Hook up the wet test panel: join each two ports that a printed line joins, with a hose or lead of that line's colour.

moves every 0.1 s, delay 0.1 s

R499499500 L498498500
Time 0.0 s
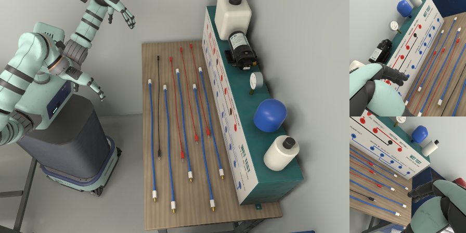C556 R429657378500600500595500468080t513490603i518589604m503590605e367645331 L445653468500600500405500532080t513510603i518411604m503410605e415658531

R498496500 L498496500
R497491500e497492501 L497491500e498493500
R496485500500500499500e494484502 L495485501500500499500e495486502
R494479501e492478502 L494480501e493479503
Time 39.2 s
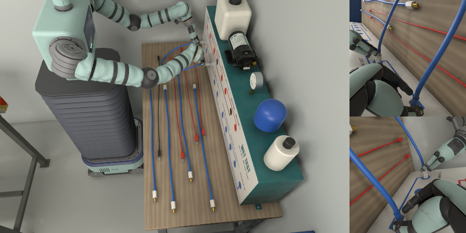C556 R541734497550586504492500600013t513522605i513558604m505537560e472685421 L537735544554581522490480597012t513478604i513443605m505464561e442706549

Rm500500502
hold
Rm500500502
R497496499 L497496498
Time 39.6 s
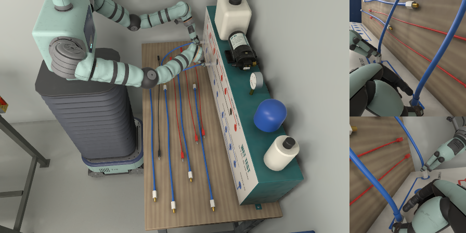C556 R541734497550586504492500600012t513522604i513557605m505537561e472685421 L537735544554581522490480597011t513478604i513443605m505464562e442706549

R492487497 L492487496
R486478492 L486479493
R478476484 L479476485e491509496
R471478477 L472477478
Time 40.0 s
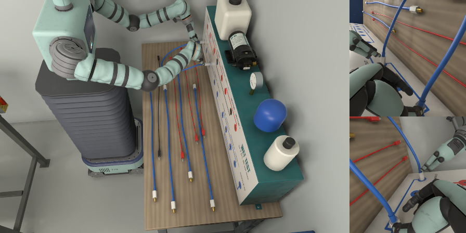C556 R537728495551586504493500600012t513522604i513557605m505536562e473685411 L532729542554581523490479597011t513478604i513443605m505464562e439709549

R468480473 L469479473
R471483474 L471483474
R482490484 L483490484
hold
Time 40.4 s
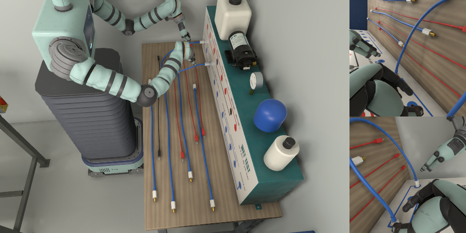C556 R525720484551586504493500600012t513522604i513557605m505536562e471687396 L520721532555581523490479597011t513478604i513443605m505464562e433714548

hold
hold
hold
hold
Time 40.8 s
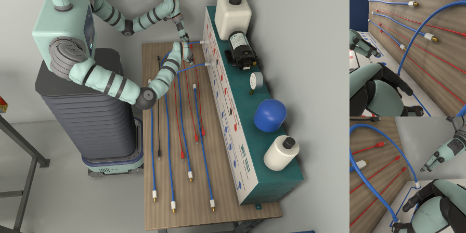C556 R525720484550586504492500600012t513522604i513557605m505536562e471687396 L520721531554581522490480597011t513478604i513443605m505464562e433713548

hold
R498498499
hold
hold
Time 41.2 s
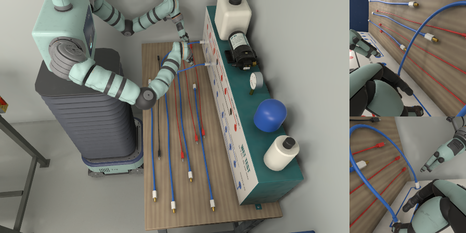C556 R524720484550586504492500600012t513522604i513557605m505536562e471687396 L520721531554581522490480597011t513478604i513443605m505464562e433713548

hold
B499495500
L498498499 B498486500
B496477500
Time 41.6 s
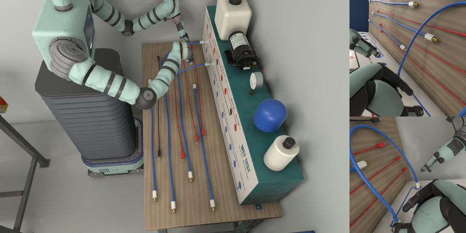C556 R524720483550586503492501600012t513522604i513557605m505536562e471687393 L520721530554581522490480598011t513478604i513443605m505464562e433713545

B495468500
B494460500
B493453500
B491447500
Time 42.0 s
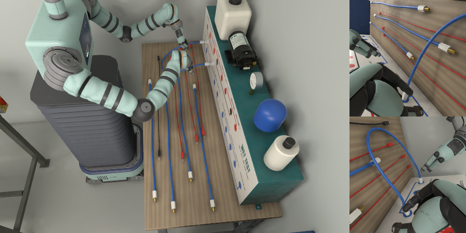C556 R523720464550586504492500600012t513522604i513557605m505536562e469687376 L519721511554581522490480597011t513478604i513443605m505464562e432714527

R499498500 B490442500
B490438500
B490435500
B489434500
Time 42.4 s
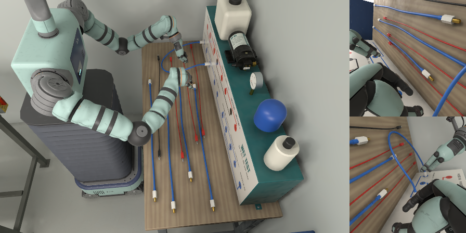C556 R521720441550586504492500600012t513522604i513557605m505536562e468687356 L516721488554581522490480597011t513478604i513443605m505464562e430714507

B489434500
L499498500 B490435500
B490437500
B490440500
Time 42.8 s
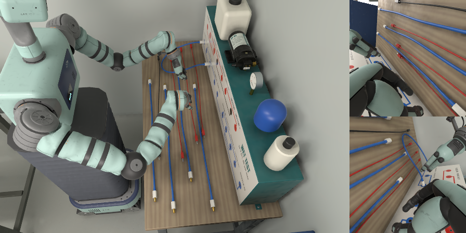C556 R519720407550586504492500600012t513522604i513557605m505536562e465687319 L514721454554581523490479597011t513478604i513443605m505464562e428713470

B491446500
B493452500
B494458500
B494465500
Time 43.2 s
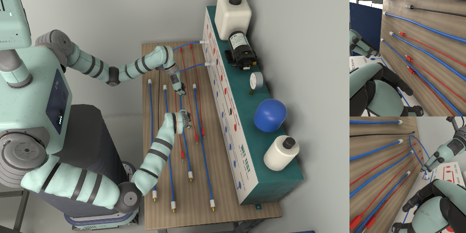C556 R517720384550586504492500600012t513522604i513557605m505536562e464687297 L513721431554581523490479597011t513478604i513443605m505464562e426713448

B495474500
B497483500
B499492500
hold
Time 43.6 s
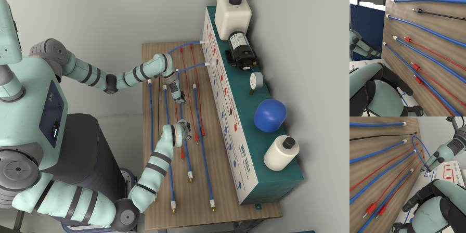C556 R516720375550586504492500600012t513522604i513557605m505536562e463687289 L512720423554581523490479597011t513478604i513443605m505464562e425713440

hold
hold
hold
hold
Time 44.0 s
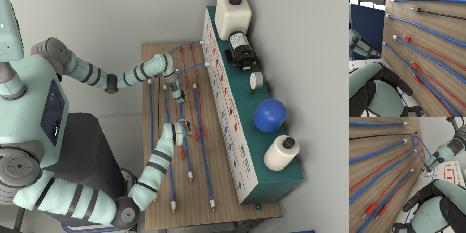C556 R516720377550586504492500600012t513522604i513557605m505536562e463687288 L512721424554581522490480597011t513478604i513443605m505464562e425713440

hold
hold
hold
R502499491500507499500 L502499507499493499500
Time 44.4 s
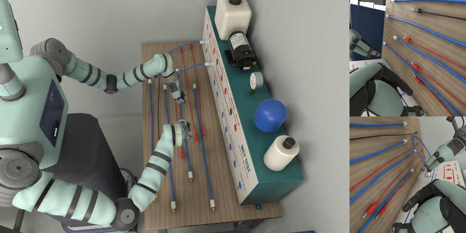C556 R516720376550586504492500600012t513522604i513557605m505536562e463687288 L512721423554581522490480597011t513478604i513443605m505464562e425713440

R505499481500515499500t500503500i500497500 L504499512498486498500t500498500i500503500
R506500477500518499500t501507499i501493499m500500498 L505499513498484497500t501494499i501507499m500500498
R507500477500518499500t500501500i500498500m499500500 L505499514499484497500t500499500i500501500m500499500
R507500478500517498500t500498500i500502500m500500501 L505500515499484497500t500502500i500498500
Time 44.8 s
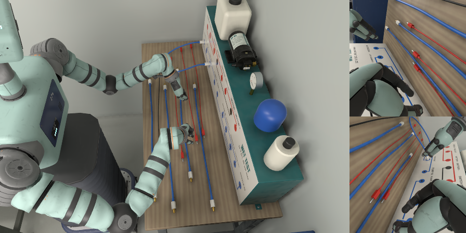C556 R519721368551586493514500599006t513525604i513553605m505536561e461689285 L514721429551580531471483594006t513475604i513447605m505464562e424714439

R507500479499517498500m500500501 L506500515498484497500m500500501
R507500479500517499500 L506499514498484497500e500502492
R507500478500517499500 L505499514498484497500
R507500478499518499500 L505500514499483498500
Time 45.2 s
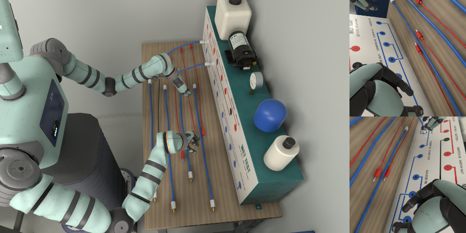C556 R523721357548585478542499591011t513522604i513556605m505536562e458692282 L517722437545579541445488583011t513478604i513444605m505463563e423716436

R507500478499518498500 L505500514499483498500e501499502
R507500478500517498500 L506499515498484497500e501498508
R507500478500517499500 L506499515498484497500e502498504
R507500479499517499500 L506499515499484497500
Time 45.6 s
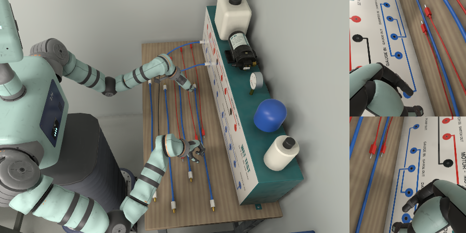C556 R527722347542584465565499576011t513522604i513556605m505536562e456695282 L520722444535579549425492566011t513478604i513444605m505464563e423715438

R507500479499517498500 L506499514499484497500
R507500478499518498500 L506499514498484497500
R507500478499518499500 L505500514498484497500
R508500478500517499500 L505500514499484497500e506496500
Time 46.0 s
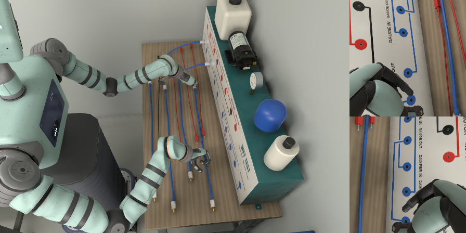C556 R530723336532583454583498555011t513522604i513556605m505536562e454698284 L523723451526580555411497546011t513478604i513444605m505464563e425715435

R508500478500517498500 L506499515499484498500e507494506
R507502479499517498500 L506500514498484498500e509494502
R507505481499517499500 L505504513498484497500
R507512482500516499500 L506511513499485497500
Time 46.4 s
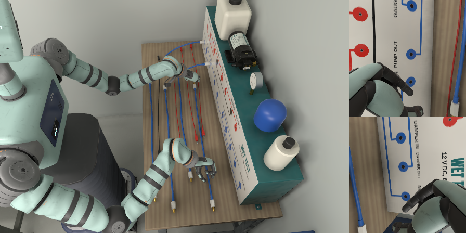C556 R533725327521582447595497532011t513522604i513556605m505536562e454699287 L525725458514581557403501522011t513478604i513444605m505464563e428713436

R507520482500516498500 L507520513499485498500
R507528483499516499500 L507529512499486498500
R507531485499514499500 L506531510499487497500
R504519491500508499500 L503519505499492498500
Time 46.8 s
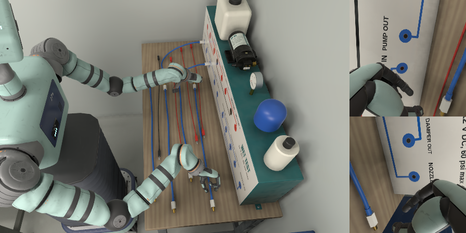C556 R537737319509582443600495508011t513522604i513556605m505536562e454701293 L529737463504582558400505500011t513478604i513444605m505464563e431711434

R500505497 L500505501
L498499500
hold
R499500500 L498500499t500499500i500502500
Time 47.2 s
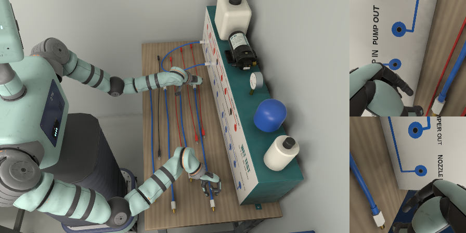C556 R537738319508582443600495506011t513522604i513556605m505536562e454701293 L529738464503582557400505498011t513478604i513444605m505464563e431711434

R500511502 L499511500t500498500
R501522504 L499522501500499500500t500494499i500506499m500500498
R500523503 L499523501t500500501i500499500m499500500
R500518502500499499500e502498505 L499519500t500497500i500503499m500500499
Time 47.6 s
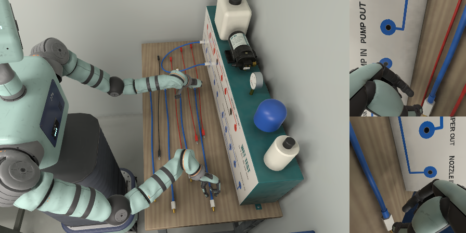C556 R537745320508582443600495506011t513522604i513556605m505536562e454701295 L529745464502582558400505497006t513475604i513448605m505464562e431711434

R499514501 L498514500t500501501i500498501m500500501
R498510499 L498510500t500498500i500502500
R498505499 L498505500t500501500i500498500
L499500499
